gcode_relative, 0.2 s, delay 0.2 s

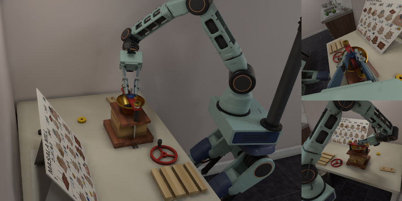R 489 -5 202, 5 86 -50, 100 -5 1, 23. Camera 648 1057 783, -19 -85 -50, -98 16 11

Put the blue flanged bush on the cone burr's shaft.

G91 G1 X0.0 Y0.0 Z0.0 A0.0 B0.0 C0.0 S34.2
